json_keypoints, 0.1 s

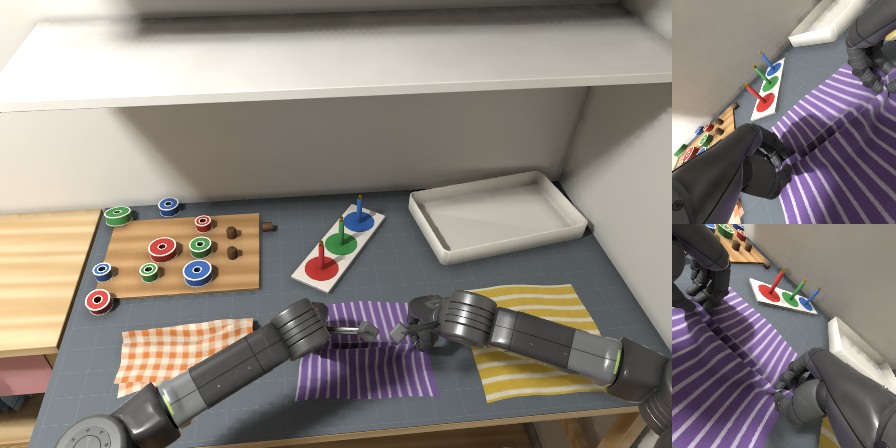R 633 -85 14, 1 0 -100, 99 15 1, 7, tips 17 39 121, 21 54 124, 4 67 125, -13 58 122, -28 90 109. L 636 105 15, 1 0 -100, -99 13 -1, 7, tips 16 -45 120, 21 -69 125, 4 -65 124, -12 -64 122, -28 -78 109. Base. Camera 37 132 855, 74 -8 -67, -10 -100 1
{"right": {"points": [631.3, -85.7, 134.0, 619.5, -87.3, 13.8, 645.8, -83.2, 14.2], "thumb": [16.5, 39.1, 121.5], "index": [20.6, 53.9, 123.6], "middle": [3.9, 67.5, 124.7], "ring": [-12.8, 57.6, 122.0], "little": [-28.0, 89.9, 109.0]}, "left": {"points": [635.2, 105.0, 134.6, 623.3, 106.3, 14.4, 649.6, 102.9, 14.7], "thumb": [16.5, -45.4, 119.8], "index": [21.1, -68.5, 125.2], "middle": [4.5, -65.3, 124.0], "ring": [-12.3, -63.9, 121.5], "little": [-27.8, -78.0, 109.0]}, "base": [0.0, 0.0, 0.000]}

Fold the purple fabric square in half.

{"right": {"points": [631.5, -86.1, 131.8, 621.5, -87.4, 11.8, 641.3, -84.5, 11.8], "thumb": [16.5, 41.8, 120.5], "index": [20.5, 51.0, 122.6], "middle": [3.9, 62.7, 123.9], "ring": [-13.0, 57.4, 122.0], "little": [-27.6, 90.1, 109.0]}, "left": {"points": [634.6, 105.0, 132.3, 622.7, 106.6, 12.3, 645.8, 103.6, 12.3], "thumb": [16.3, -45.3, 119.8], "index": [20.7, -62.9, 123.9], "middle": [4.4, -66.0, 124.0], "ring": [-12.3, -64.4, 121.6], "little": [-27.8, -76.7, 109.0]}}
